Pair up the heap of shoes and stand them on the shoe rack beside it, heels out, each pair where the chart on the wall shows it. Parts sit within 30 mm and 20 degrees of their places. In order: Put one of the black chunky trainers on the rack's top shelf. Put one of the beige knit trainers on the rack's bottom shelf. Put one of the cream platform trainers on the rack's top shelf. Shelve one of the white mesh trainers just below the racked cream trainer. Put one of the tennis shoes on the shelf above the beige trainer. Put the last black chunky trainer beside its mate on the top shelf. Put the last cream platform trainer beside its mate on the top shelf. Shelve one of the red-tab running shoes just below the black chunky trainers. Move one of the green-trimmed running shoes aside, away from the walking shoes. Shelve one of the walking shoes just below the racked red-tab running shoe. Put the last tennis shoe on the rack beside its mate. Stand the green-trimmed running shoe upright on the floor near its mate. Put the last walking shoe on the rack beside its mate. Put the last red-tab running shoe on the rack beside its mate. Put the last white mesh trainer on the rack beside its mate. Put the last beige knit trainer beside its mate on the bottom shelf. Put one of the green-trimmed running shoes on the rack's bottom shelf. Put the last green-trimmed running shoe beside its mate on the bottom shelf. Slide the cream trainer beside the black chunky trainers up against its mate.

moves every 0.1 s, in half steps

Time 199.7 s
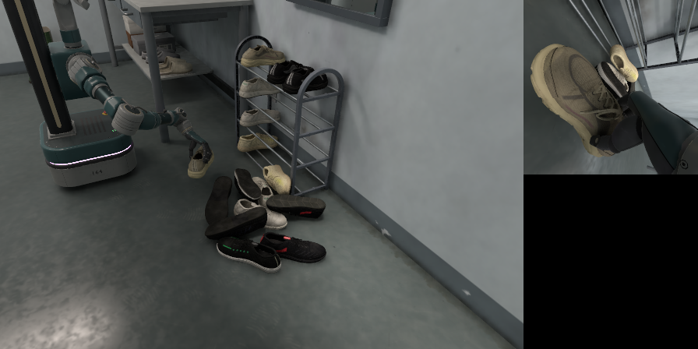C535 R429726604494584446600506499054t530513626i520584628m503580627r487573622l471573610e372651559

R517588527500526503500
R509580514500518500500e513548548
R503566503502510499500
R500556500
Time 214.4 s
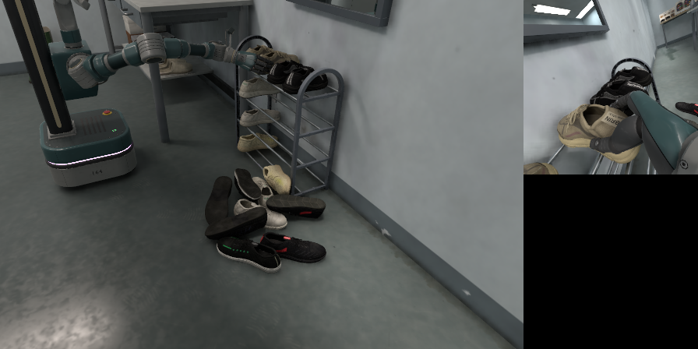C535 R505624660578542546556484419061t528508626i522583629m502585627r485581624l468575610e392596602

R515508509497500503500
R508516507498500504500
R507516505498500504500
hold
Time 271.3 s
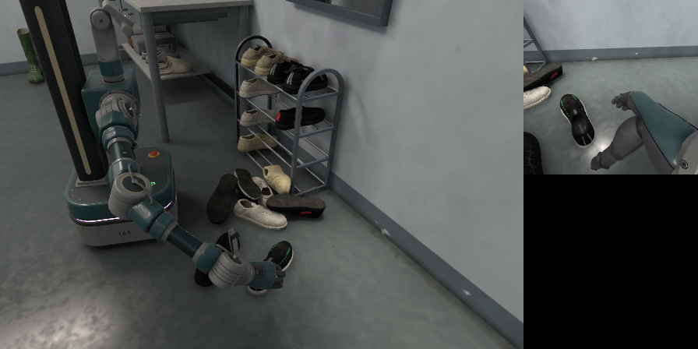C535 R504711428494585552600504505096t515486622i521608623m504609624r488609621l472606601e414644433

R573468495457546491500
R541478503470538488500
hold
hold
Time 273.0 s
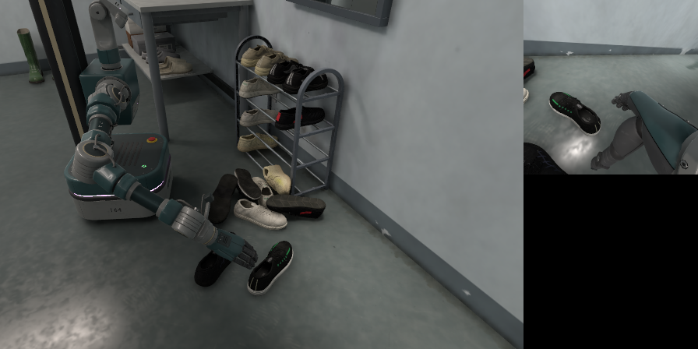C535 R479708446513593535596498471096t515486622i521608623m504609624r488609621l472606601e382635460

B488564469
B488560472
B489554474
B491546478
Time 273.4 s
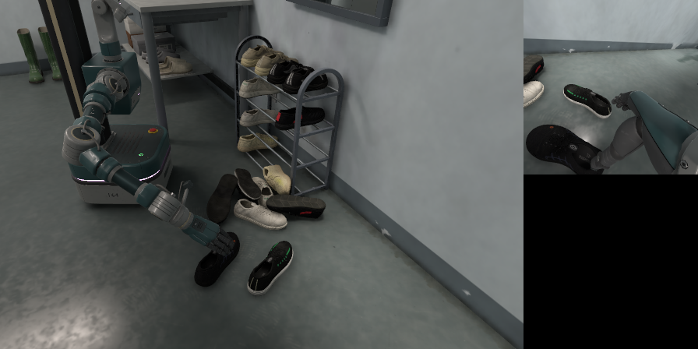C535 R463708458515593534593498464096t515486622i521608623m504609624r488609621l472606601e364636482

B493535483
B495524488
B498512494
hold
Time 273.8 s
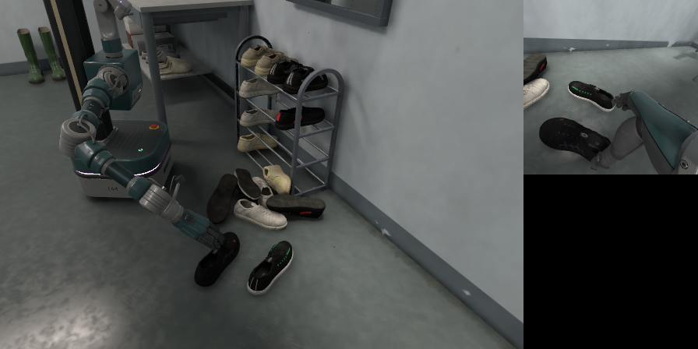C535 R455709465517593533592498460096t515486622i521608623m504609624r488609621l472606601e357636493

hold
hold
hold
hold
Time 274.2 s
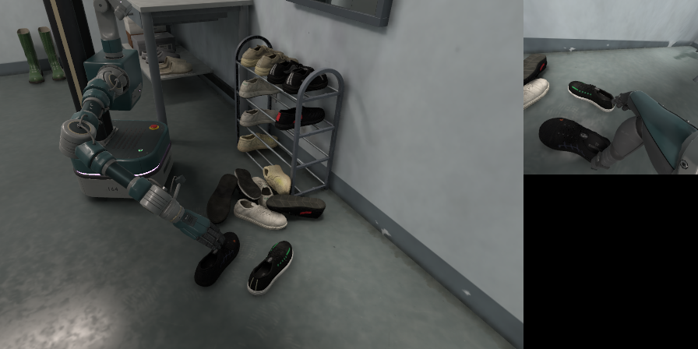C535 R455709465517593534592498460096t515486622i521608623m504609624r488609621l472606601e357636492

hold
R500502500
R504522499
R512546498
R514560501502498499500
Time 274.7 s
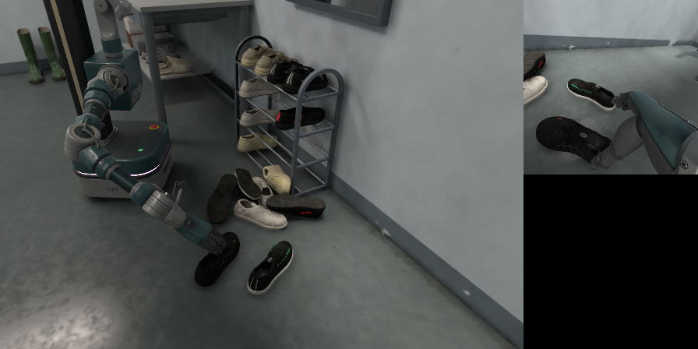C535 R457715464517593534592498460096t515486622i521608623m504609624r488609621l472606601e359640493

R511556504
R505534503
hold
hold
hold
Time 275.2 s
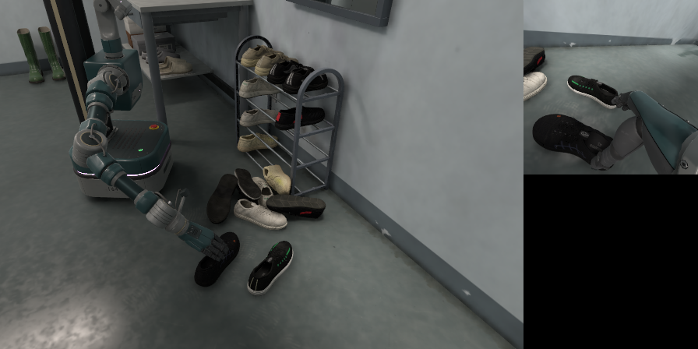C535 R458721465517592534592498461096t515486622i521608623m504609624r488609621l472606601e363646495

R500498500
hold
R495516504506502498500
R485548507515504490500
R480572511518504488500
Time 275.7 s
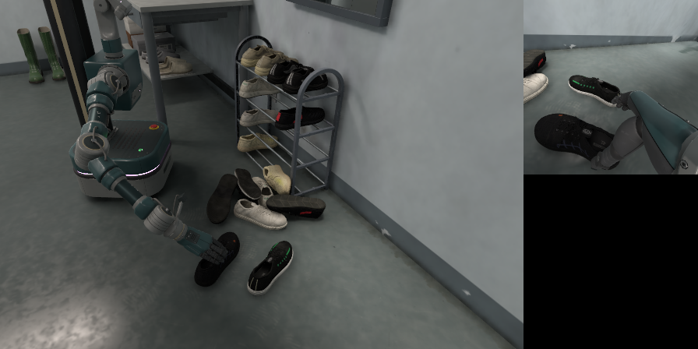C535 R456728466521589540591497459096t515486622i521608623m504609624r488609621l472606601e363649496

R482574512517504489500
R490558513512504493500
R496546514506502495500
R499534511
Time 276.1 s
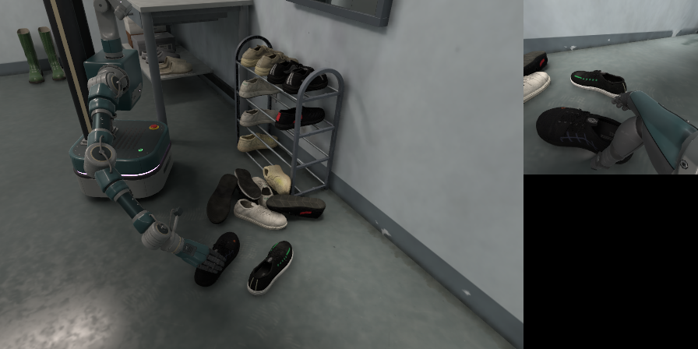C535 R455740468527585546590495457096t515486622i521608623m504609624r488609621l472606601e365661500

R499528511
R500524510500500500500
R503524510
R504524512
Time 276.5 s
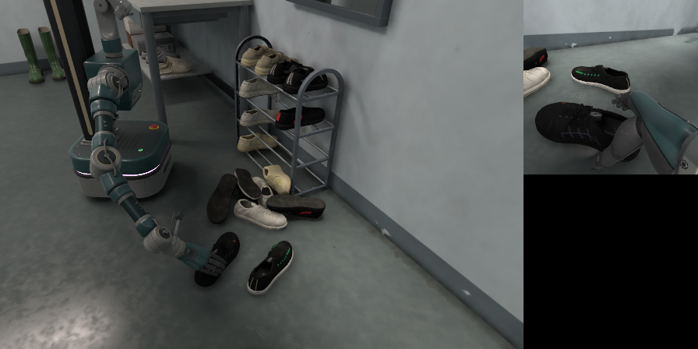C535 R455745470527584546590495457096t515486622i521608623m504609624r488609621l472606601e368666503

R503524510
R502518509
hold
hold
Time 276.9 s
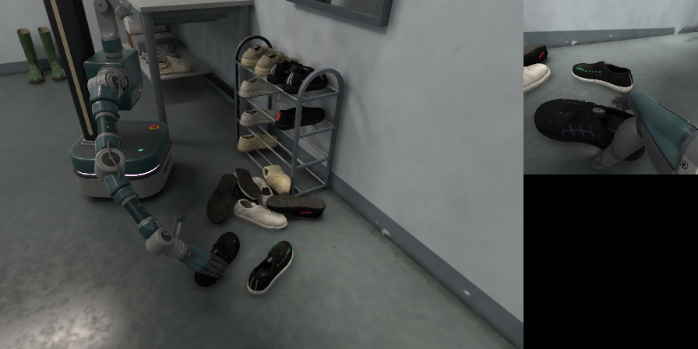C535 R456749471527584546590495457096t515486622i521608623m504609624r488609621l472606601e370669505

hold
R498498501
Rt502513503i500492503m500493501r500493501l500495503
Rt504528504i500486504m500481502r500485503l500486507
Rt504532503i501481504m500481501r499481503l496484508
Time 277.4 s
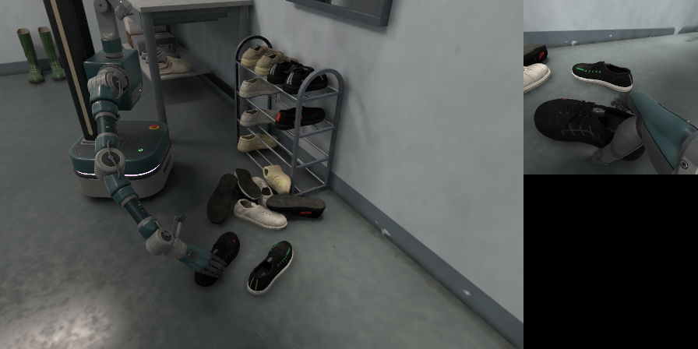C535 R456749471527585546590495457095t516493624i521604625m504604625r488604622l472603603e370669505

Rt503526500i501481503m500483501r499481502l497483506
Rt502515499i500481501m500484499r500481500
Rt502522497i500481500m500483498r500481499l499492502
Rt501528496i500481499m500482497r500482498l500492501
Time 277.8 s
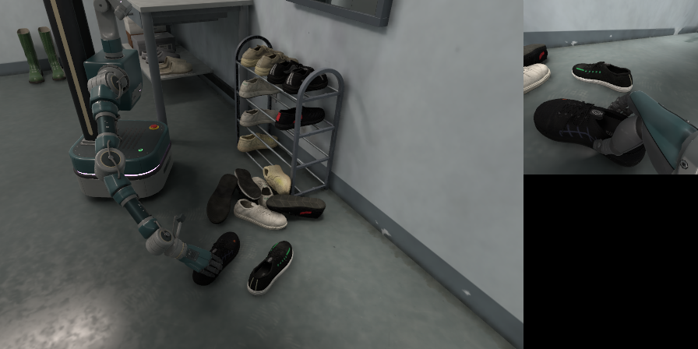C535 R456749471527585546590494457061t522508626i522585628m503586626r486584624l469583611e370669505

Rt500531496i500481499m500482496r500482498l501495500
Ri500481498m501483496r501482497
Ri500481498r501482497l502498499
Rt496534496i500481498m501487497r502482496l502496499
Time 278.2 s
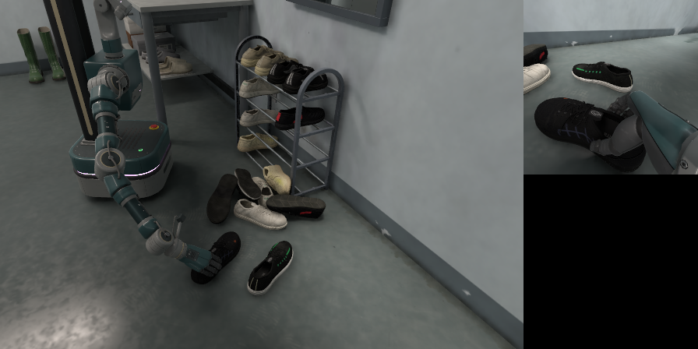C535 R456749471527585546590494457060t526505626i522580628m503580625r486578624l470577611e370669505

hold
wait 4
R497496500
hold
hold
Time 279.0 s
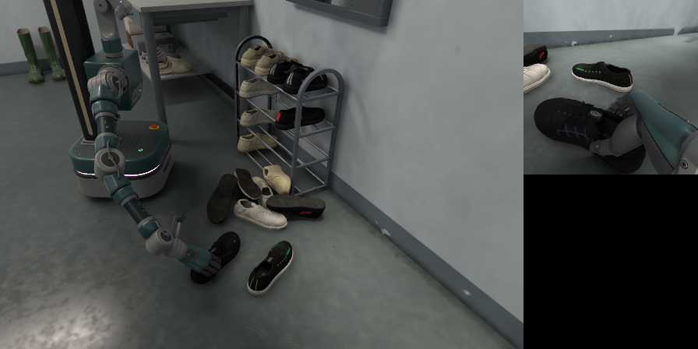C535 R456749471527584546590494457060t526504626i522579628m503579625r486576623l471574610e370669505

hold
R500478500
R499458498
R499446498
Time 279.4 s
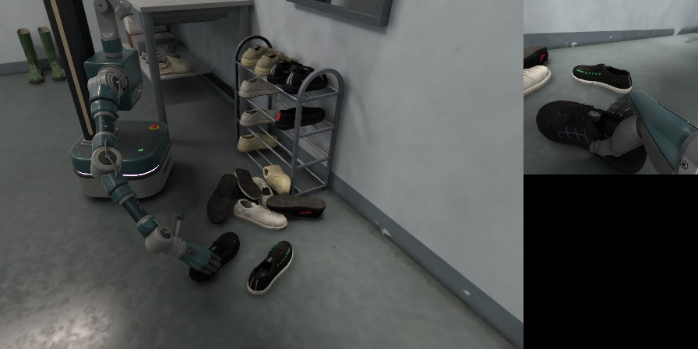C535 R456745471527585546590495457060t526503626i522578628m503579625r486576623l471574610e367666503

R500440500
R500436500
R500436497
R500458500503500500500
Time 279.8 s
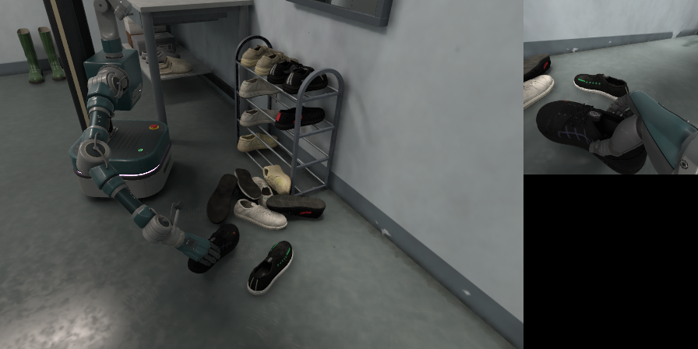C535 R456733471526585546590495457060t526503626i522578628m503578625r486576623l471574610e361655497

hold
R500496503502500499500
hold
hold
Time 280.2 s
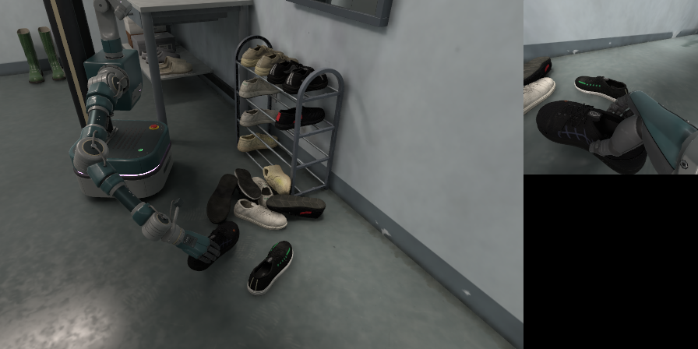C535 R456732471526584546590495457060t526503626i522578628m503578625r486576623l471574610e361654497

R500494500
hold
R500494500
R502494499
hold
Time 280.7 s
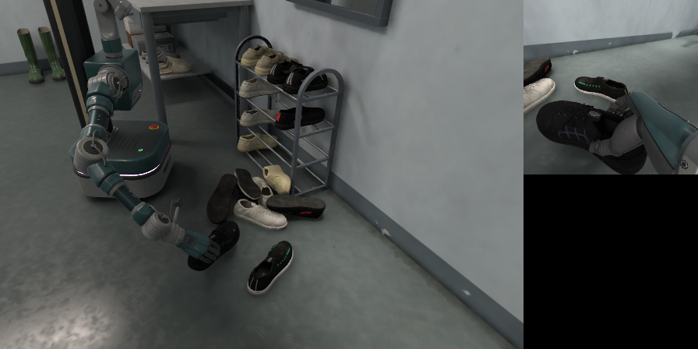C535 R456731471527584547590495457060t526503626i522578628m503578625r486576623l471574610e361654497

hold
R498498501
hold
R502492509498504488500
R509480521496510470500
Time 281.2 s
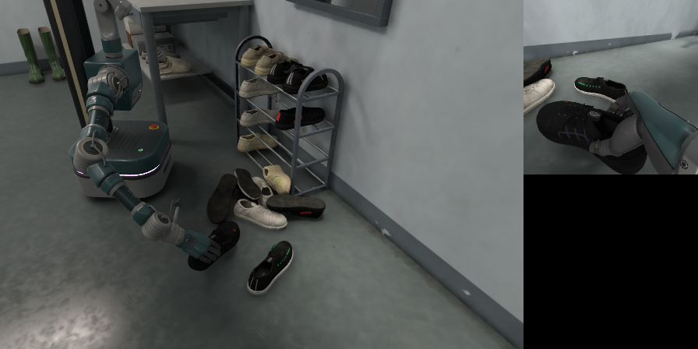C535 R456731471527584546590494457060t526503626i522578628m503578625r486576623l471574610e360654497

R511478527494520458500
R510486522493532457500e431562523
R507498518496544470500e431584538
R507504518503554487500
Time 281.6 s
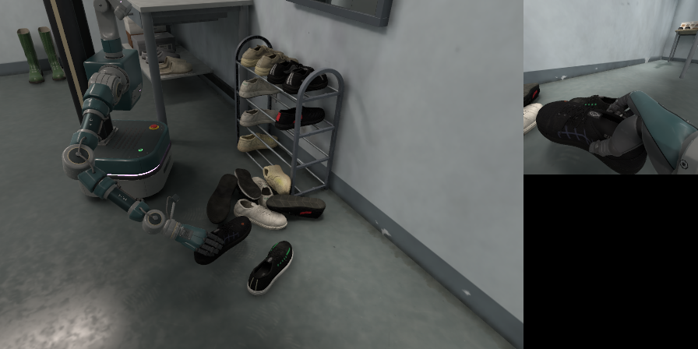C535 R461728476559574532573468440060t526503626i522578628m503578625r486576623l471574610e346664501

R510508522512550508500
R515516531524534527500e522484490
R515530531528518531500e553452470
R507550525522506524500e553470483
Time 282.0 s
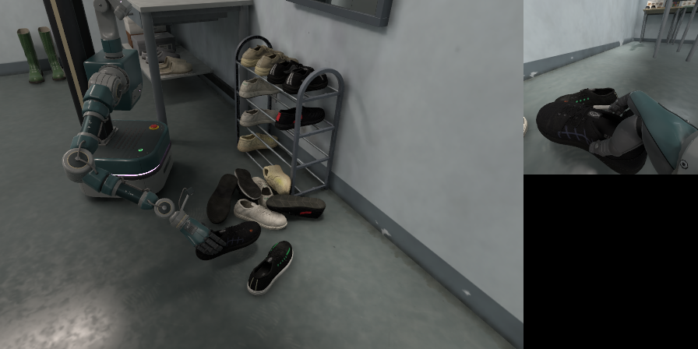C535 R463734482555579527558487419060t526503626i522578628m503578625r486576623l471574610e347666501

R503560516510500512500e541502500
R502556509504498505500
R501548504
R498538501
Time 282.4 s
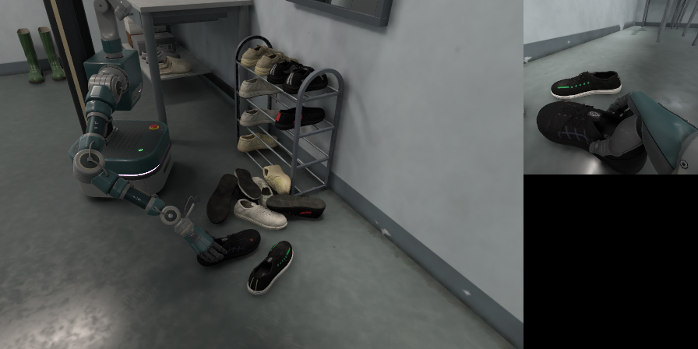C535 R463746484550581531558495419060t526503626i522578628m503578625r486576623l471574610e354669503

R498528501
hold
R498504501
hold
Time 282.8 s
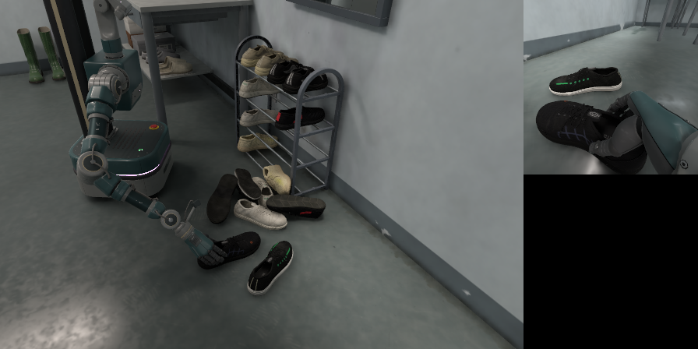C535 R463749483551580531558494419060t526502625i522577628m503578625r486575623l471574610e355672504

hold
Rt491491499i500513500m500514500r499514500l503506500
Rt490486497i500519498m500517501r500518500l504509499
Rt491488498i500519498m500519501r501519500l503509499
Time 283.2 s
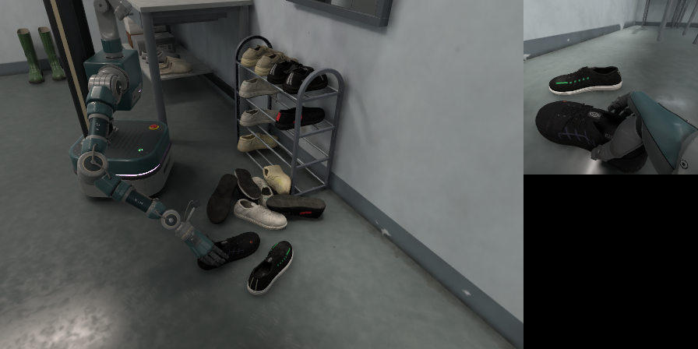C535 R463750484551580531558495419077t520496625i522588628m503588626r486586623l474579610e355672505

R500500503t496489497i500512498m500512499r501516498l500507499
Rt497496499i500501499m500502499r501506499l499505500
Rt497498499i499500499m501498499r500500499l499504500
Rm501497500r500496500l499504499
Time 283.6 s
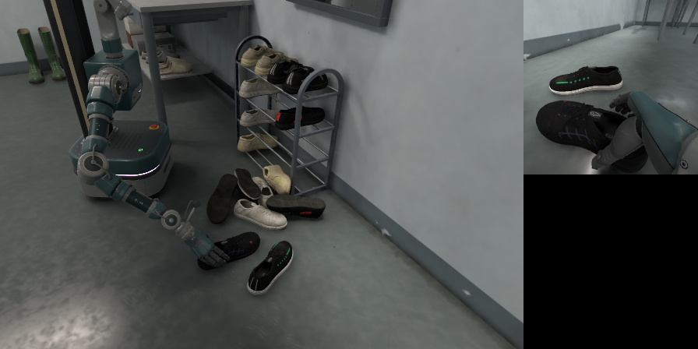C535 R463750484551580531558495419095t514487622i521597626m503596625r487597622l474588609e355672505

Rt498500500i499498499m501498500l499506499
Ri500497500r501499500
hold
Rl499503499
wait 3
R499500498
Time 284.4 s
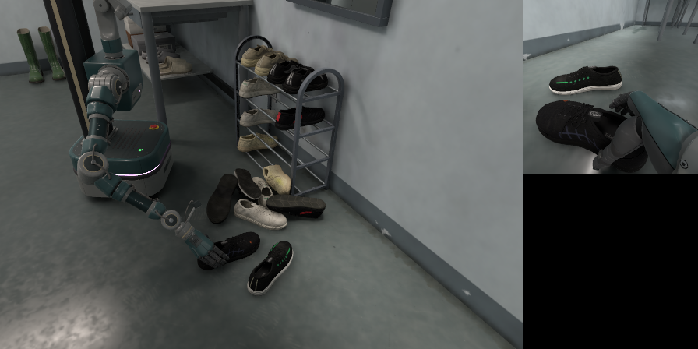C535 R463750484551580531558495419093t513487622i521594626m504595625r488595622l472596607e355672505

hold
hold
hold
R491502502507502492500t503501500i500509499m500511500r500511500l500508496
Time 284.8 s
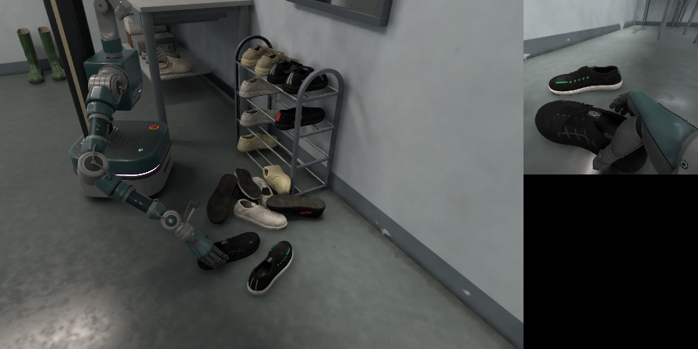C535 R463750484551580531558495419093t513487622i521595626m504595625r488596622l472597606e355672505

R481506502513506484500
R474508500517508483500i500507499
R476506499517508483500i500504499
R480504498516508482500r500501500
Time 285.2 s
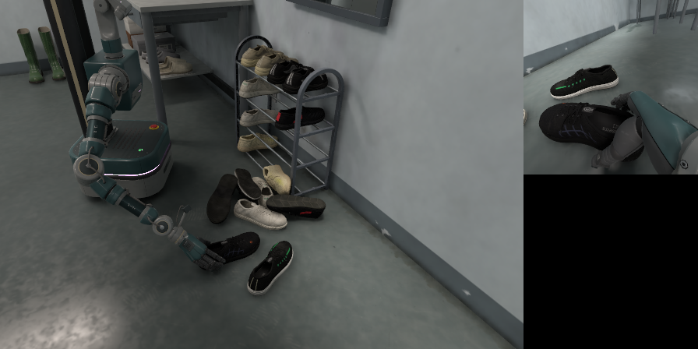C535 R459751484561570537554497416096t515488623i521605624m504606625r488606622l472604603e350676508

R484504500515508483500
R493500501510506490500
hold
R500498500502500499500
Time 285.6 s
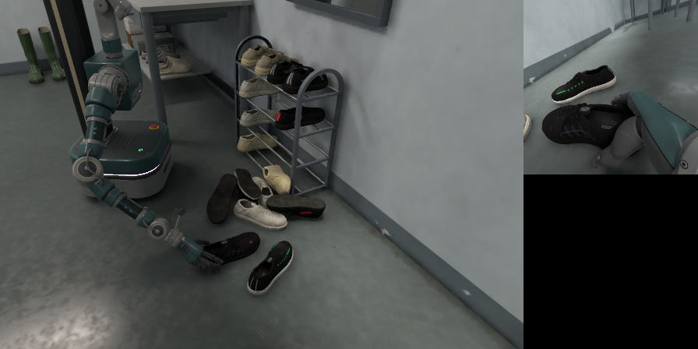C535 R458752484567562539551499414096t516488622i521606624m504606625r488607622l472604602e347680510

hold
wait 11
Rt501506502i500496502m500495501r500496500l500497502
Rt504525502i500492502m500481501r499489502l500486506
Rt504533502i501481504m499481500r499481503l496484507
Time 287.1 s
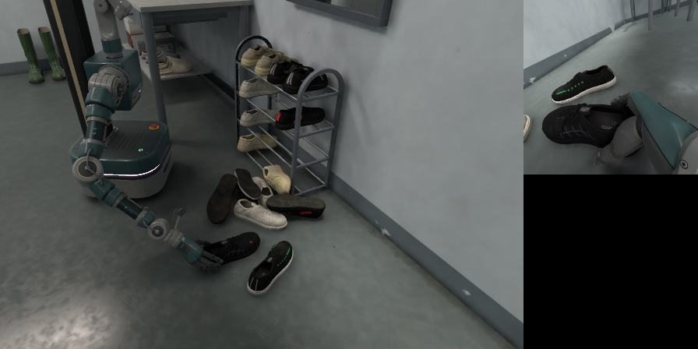C535 R458752484567562540551500414087t517497625i521601626m504598626r487602622l472599605e347679510

Rt503529500i501485503m499483500r499481502l497484505
Rt503528498m499484499r500481500l499488503
Rt504541494i501496501m500483499r500481499l501491501
Rt501542493i501498500m501482497r500481499l502489501
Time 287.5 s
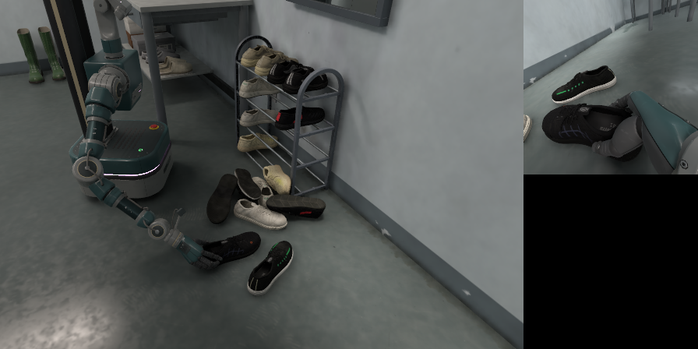C535 R458752484568562540551499414069t523505626i522589628m503589626r486588624l469583611e347679510

R498500501t497541493m501483497r500481498l503489501
Rt493539494i501496500r501482498l504487500
Rt490538494l505488500
hold
hold
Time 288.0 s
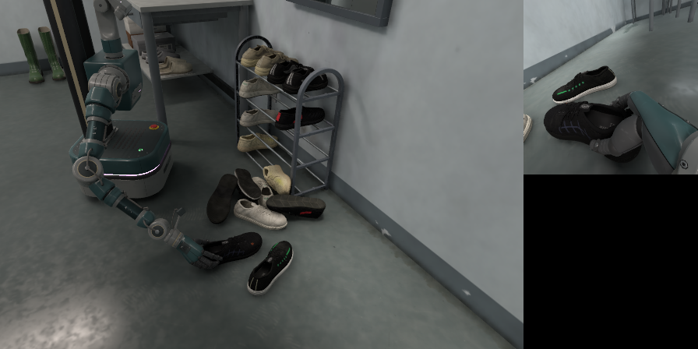C535 R458752484567562540551499414068t527506625i522590628m502588626r484585624l468578611e347679510

R498482501
R498462501
R500446497
R502440499
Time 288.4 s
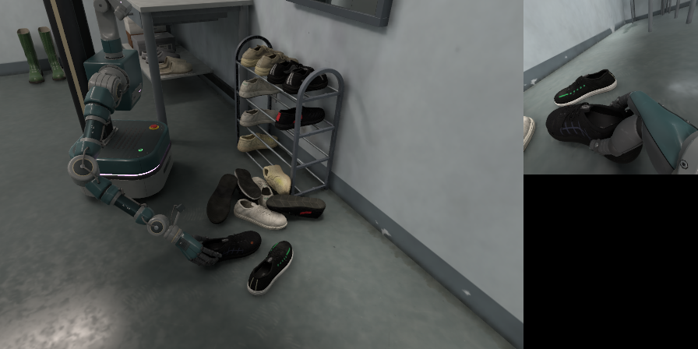C535 R457746484567563539551500414067t527506625i522590628m502587626r483584624l467578611e344676508

R500434497
R499434498
R500456500
hold
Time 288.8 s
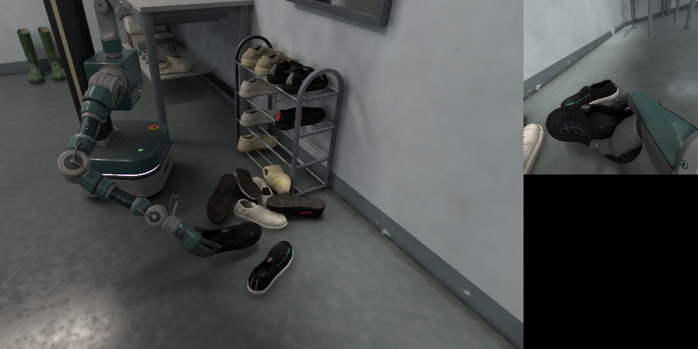C535 R457735484567563540551500414067t527506625i522590628m502587626r483584624l467578611e340670504

hold
hold
R500464500500500497500
R500430503499500496500
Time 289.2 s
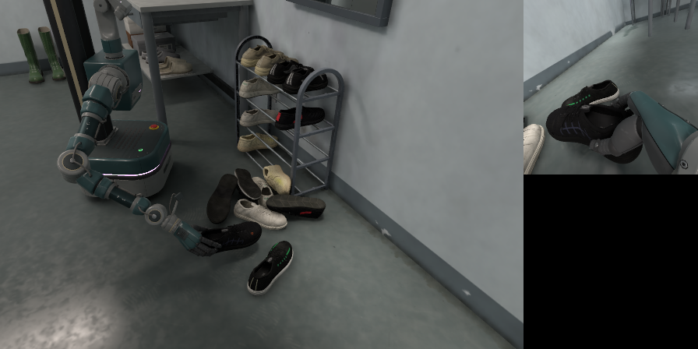C535 R458733484567563540551500414067t527506625i522590628m502587626r483584624l467578611e340669503

R499408508
R500406516497500497500
R502398524
R502396534499498496500e476454486
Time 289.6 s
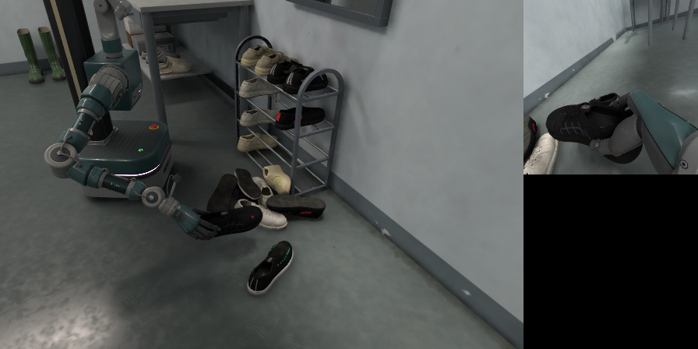C535 R458713488568562539551498414067t527506625i522590628m502587626r483584624l467578611e333661500

R502398547e478462489
R504402556499498496500e483476495
R504410566499498496500e487492500
R506414575498498494500e494500502
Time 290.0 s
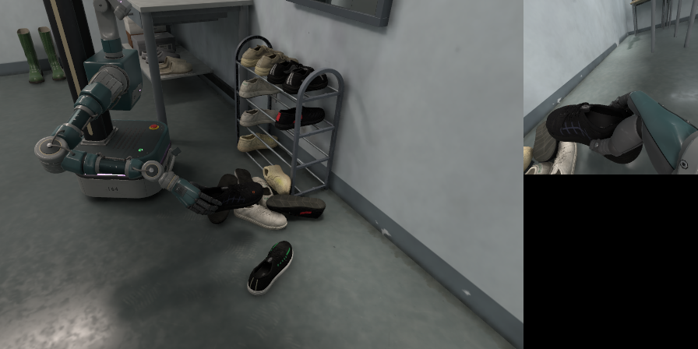C535 R459693500569561539552496415067t527506625i522590628m502587626r483584624l467578611e330655499

R507424582
R508432589499496496500
R511444596499496496500
R513454602501496494500e539506494
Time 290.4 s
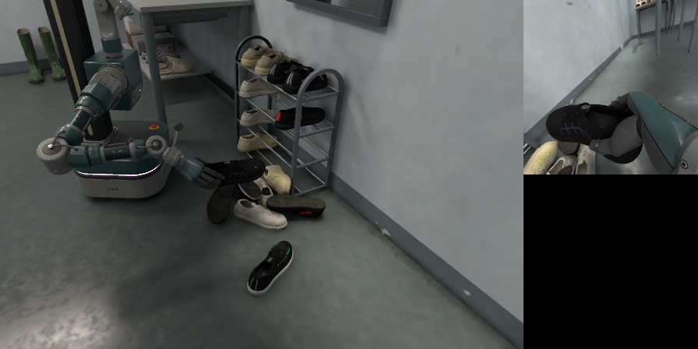C535 R460681515569561539553494416067t527506625i522590628m502587626r483584624l467578611e332657499

R516468608501496494500e554498490
R518482611498496494500
R520498607
R520512605499496496500
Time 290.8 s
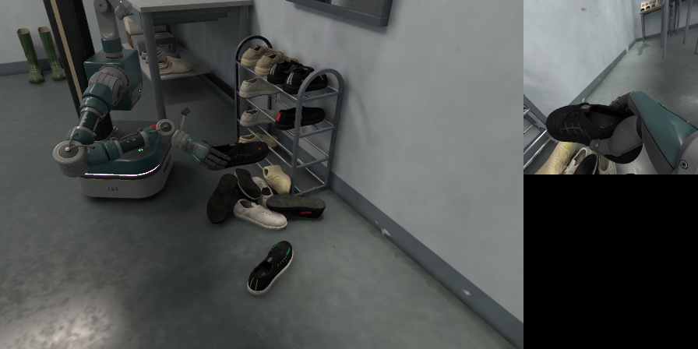C535 R463676540570560539554491417067t527506625i522590628m502587626r483584624l467577611e346660498

R525532601499496496500
R528548595498496494500e550604565
R530564579499496496500
R528570560499496496500
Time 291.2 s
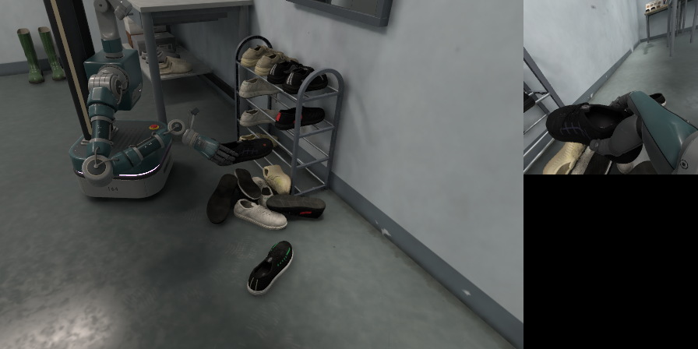C535 R469686559571559540556488418067t527506625i522590628m502587626r483584624l467577611e357680511

R526574541499498496500
R521568529499498496500e501540540
R513544516
R504514505
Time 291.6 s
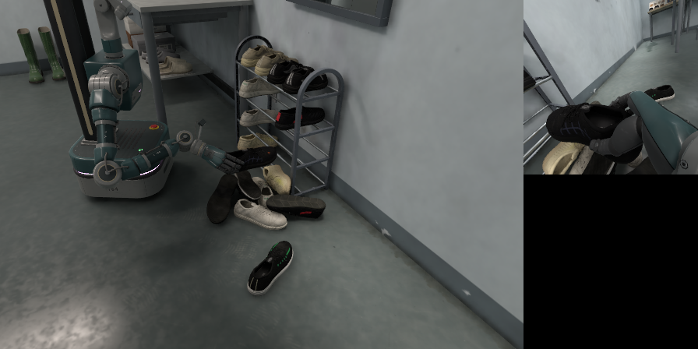C535 R474700565571558540557486419067t527506625i522590628m502586626r483584624l467578611e358689519

hold
hold
R528500519500500497500
R560504539499498496500
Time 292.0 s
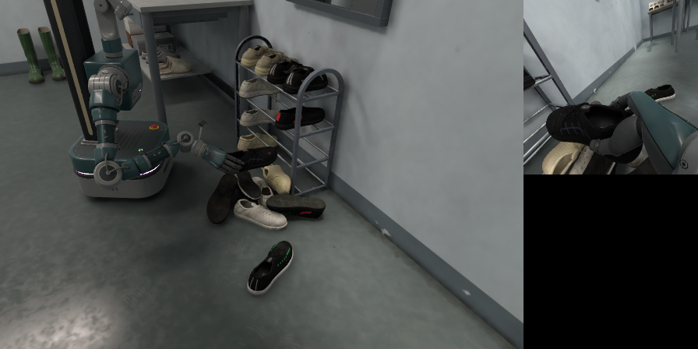C535 R476700566572557540556486419067t527506625i522590628m502587626r483584624l467577611e360690521

R577506554497498497500
R581504555496498495500e576524562
R584502556e579514562
R584500553e579508562
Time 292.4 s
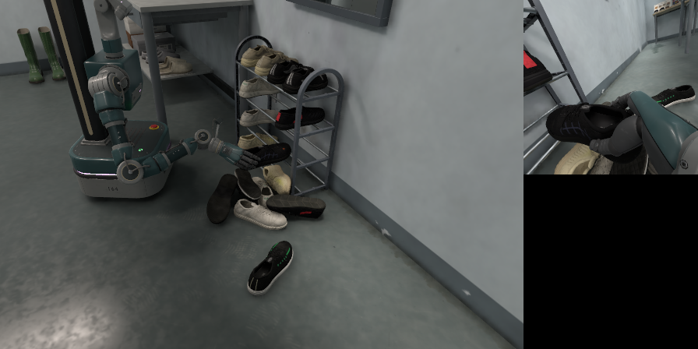C535 R493702577572557540557483420067t527506625i522590628m502587626r483584624l467577611e376696534

R583498551e574502563
R580498548e572496563
R577498548e567490561
R575500545
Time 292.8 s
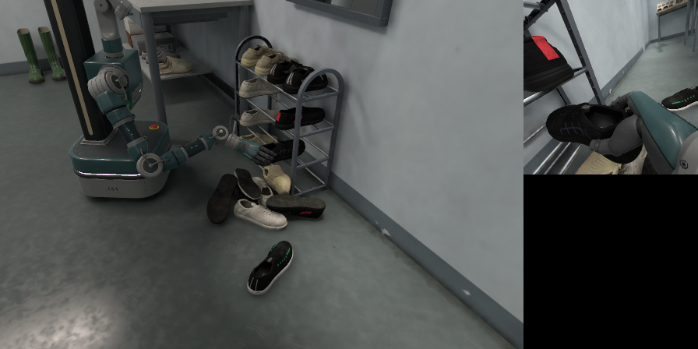C535 R509702586572556540557484420067t527506625i522590628m502587626r483584624l467577611e391695547

R568498543
R561498538
R552498533
R545498528
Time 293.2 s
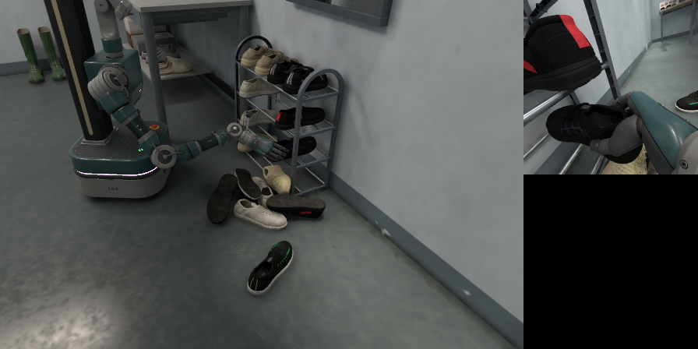C535 R524703595572556540557484420067t527506625i522590628m502587626r483584624l467577611e402692559

R539498523500500500500
R534500519
R520510512497500503500e521484516
R508516507495500507500
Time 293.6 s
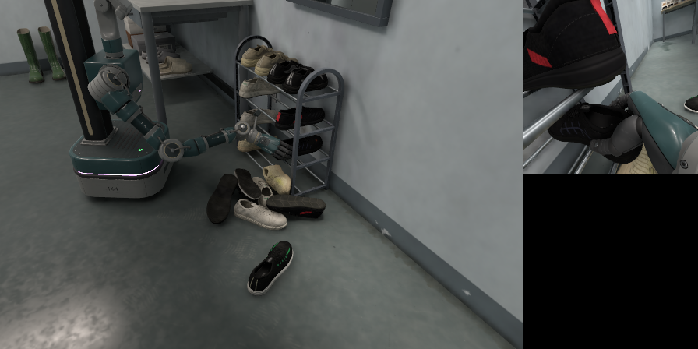C535 R531704599572558540557484420067t527506625i522590628m502587626r483584624l467577611e408688565

hold
hold
R500498500
hold
